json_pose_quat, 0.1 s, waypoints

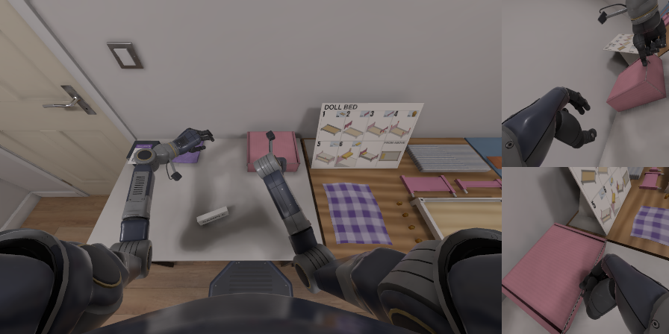R 546 -79 864, 54 38 -76, 19 -93 -32, 0, tips 21 44 80, 17 49 125, 6 44 74, -10 40 66, -22 39 60. L 599 188 932, 59 -38 -71, -35 67 -65, 38, tips 15 -21 125, 24 -74 126, 6 -73 126, -10 -40 66, -22 -39 59. Base. Head 0 56. Camera 103 1 1488, 56 0 -83, 0 -100 0
{"right": {"position": [0.546, -0.079, 0.864], "rotation": [0.187, -0.936, -0.043, -0.295], "gripper": 0.000, "thumb": [0.021, 0.044, 0.080], "index": [0.017, 0.049, 0.125], "middle": [0.006, 0.044, 0.074], "ring": [-0.010, 0.040, 0.066], "little": [-0.022, 0.039, 0.060]}, "left": {"position": [0.599, 0.188, 0.932], "rotation": [0.239, -0.280, 0.882, -0.293], "gripper": 0.038, "thumb": [0.015, -0.021, 0.125], "index": [0.024, -0.074, 0.126], "middle": [0.006, -0.073, 0.126], "ring": [-0.010, -0.040, 0.066], "little": [-0.022, -0.039, 0.059]}, "base": [0.000, 0.000, 0.000], "head": [0.000, 0.978]}

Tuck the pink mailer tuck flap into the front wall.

{"right": {"position": [0.540, -0.071, 0.857], "rotation": [0.186, -0.938, -0.048, -0.287], "thumb": [0.022, 0.045, 0.081], "index": [0.016, 0.056, 0.127], "middle": [0.006, 0.043, 0.074]}, "left": {"position": [0.595, 0.204, 0.933], "rotation": [0.234, -0.270, 0.887, -0.294], "gripper": 0.039, "thumb": [0.015, -0.020, 0.125], "index": [0.023, -0.073, 0.126], "ring": [-0.010, -0.039, 0.065], "little": [-0.021, -0.040, 0.059]}, "base": [0.000, -0.001, 0.000], "head": [-0.003, 0.979]}
